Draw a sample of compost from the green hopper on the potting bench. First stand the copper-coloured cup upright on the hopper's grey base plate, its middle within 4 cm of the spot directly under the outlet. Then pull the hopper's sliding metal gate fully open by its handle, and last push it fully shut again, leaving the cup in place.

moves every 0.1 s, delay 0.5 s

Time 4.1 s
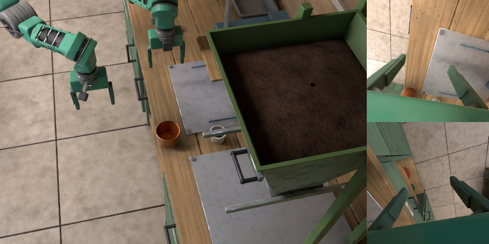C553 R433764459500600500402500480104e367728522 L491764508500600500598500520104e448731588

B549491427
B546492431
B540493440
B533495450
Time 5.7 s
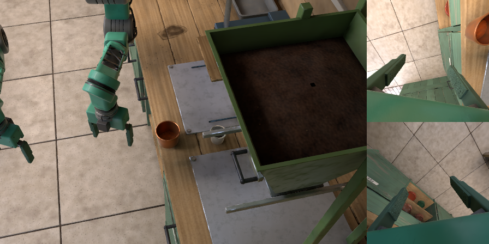C553 R379764410500600500404500527104e349728496 L453764427500600500596500473104e452731516

L524504514511528471500
L523506514514526471500
L523506514517525471500
L522507513519523471500
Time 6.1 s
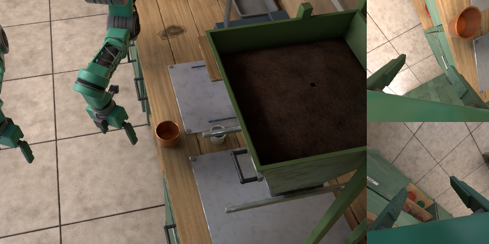C553 R379764410500600500404500527104e349728495 L460765431529596500580476445104e456729521

L522508513521520472500
L521509514522517472500
L518509512522514474500
L514508510519511478500
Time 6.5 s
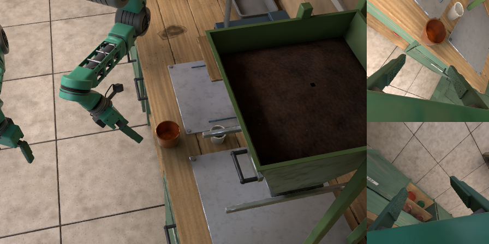C553 R379764410500600500404500527104e349728495 L469767437565576499540466415104e465726524

L510505507514507484500
L506503504508503491500
hold
L500500500
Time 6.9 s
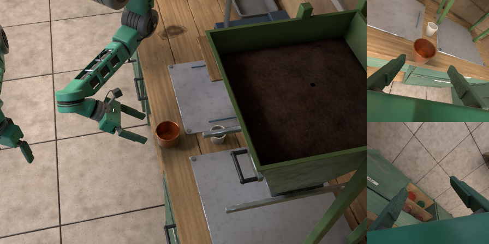C553 R379764410500600500404500527104e349728495 L478771442589546499506487401104e470726523

hold
hold
hold
L509506500
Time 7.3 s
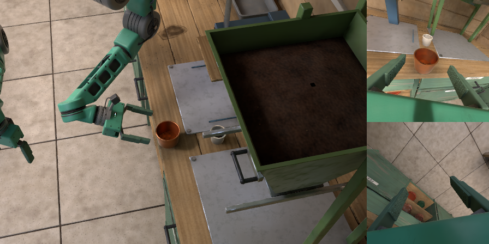C553 R379764410500600500404500527104e349728495 L481772444595532498498500400104e470726522

L518513501
L526519502500501500500
L530520501
L532519501
L530515500
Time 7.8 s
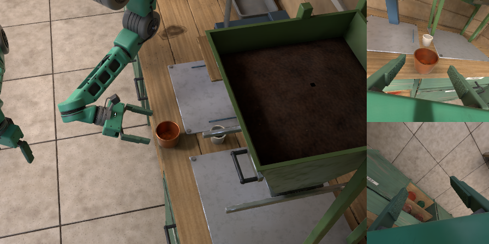C553 R379764410500600500404500527104e349728495 L482773444595533498498500400104e470727522

L525511499
L519507499
L510504499
hold
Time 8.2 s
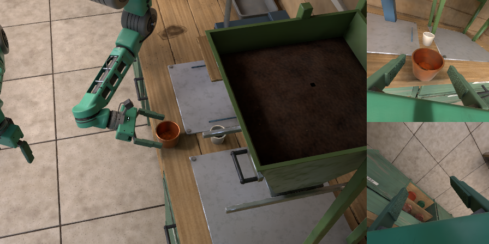C553 R379764410500600500404500527104e349728495 L492780445595532498498500400104e468729528

L500500500
L500500501500500500465
hold
L500500500
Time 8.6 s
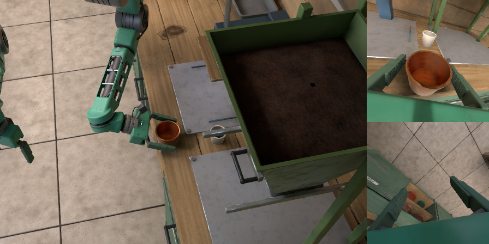C553 R379764410500600500404500527104e349728495 L502784445595533498498500400104e460730533

Le501513506
Le501513506
Le502513506
Le502513506
Le502513506
Le502513506
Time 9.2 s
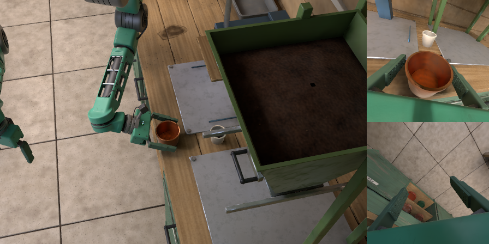C553 R379764410500600500404500527104e349728495 L502784445595533498498500400104e460730533

Le502513506
L500498500
L500490500
L500482500
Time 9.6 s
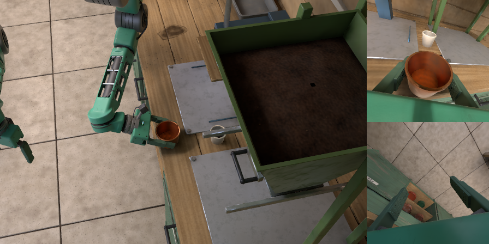C553 R379764410500600500404500527104e349728495 L502784445595533498498500400077e460730533

L500479500
L500482500
L500489500
hold
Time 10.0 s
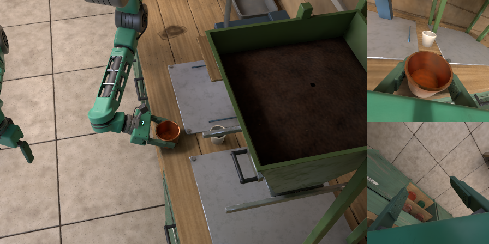C553 R379764410500600500404500527104e349728495 L502784445595533498498500400076e460730533

hold
hold
L518500486500499500500
L535501473500497500500
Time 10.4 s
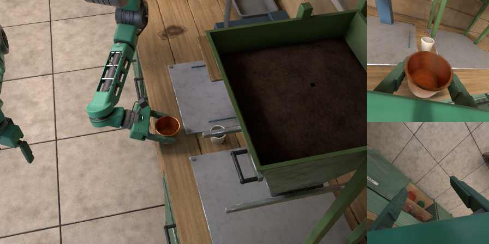C553 R379764410500600500404500527104e349728495 L502776445594533498497500400076e461728535

L544500465500495500500
L546500464500496500500
L547499464500496500500
L547500464500496500500
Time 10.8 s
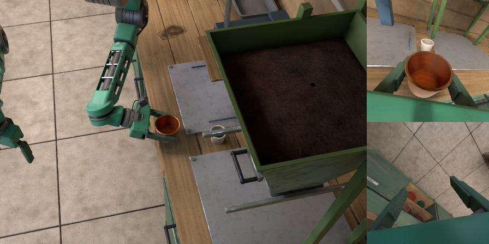C553 R379764410500600500404500527104e349728495 L504776443595532498498500400076e458729534

L548500463499496500500
L548500463499496500500
L547500464500496500500
L547500463500496501500
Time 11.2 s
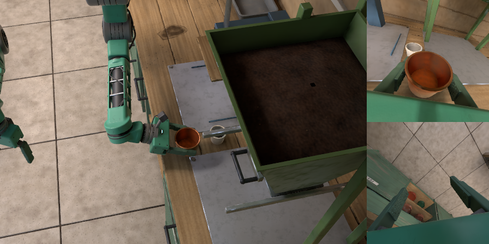C553 R379764410500600500404500527104e349728495 L520776431594532504504501400076e449736522

L546500463500496501500
L546500463500496500500
L546500464499496500500
L544501465499496500500
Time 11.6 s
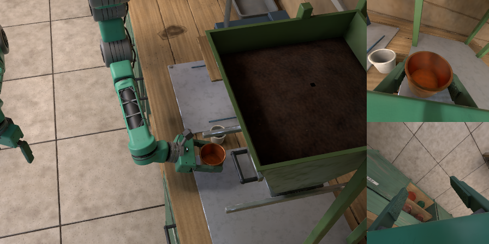C553 R379764410500600500404500527104e349728495 L540776417594532511511500401076e449742501

L539505470500496501500
L530509476500497501500
L517514485
Re500499500 L507515494e507501490
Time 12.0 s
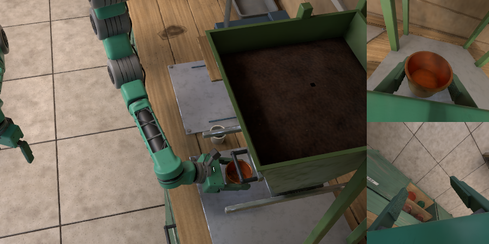C553 R379764410500600500404500527104e349728495 L560777402593532517518501402076e459742478

L501512499
L500505500500500500528
hold
L500499499500500500500
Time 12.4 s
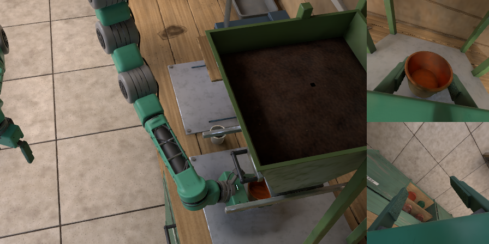C553 R379764410500600500404500527104e349728495 L575780391592533522523500403076e472734457

hold
hold
hold
hold
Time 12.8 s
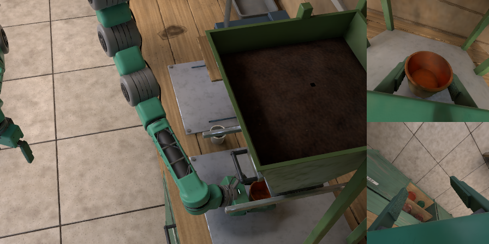C553 R379764410500600500404500527104e349728495 L575783391592533522523500403076e473735456

hold
hold
hold
L486494497
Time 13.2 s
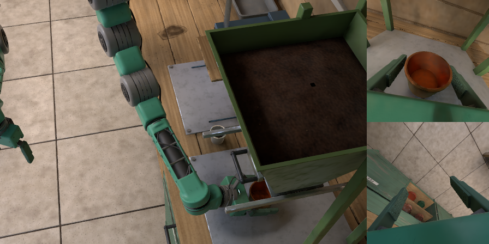C553 R379764410500600500404500527104e349728495 L575782390592533522523500403104e473735456

L470488494
L455481490498499499500
L449475489494498497460
L447467487485495493460
L450465489477492489460
L457463490469490486500
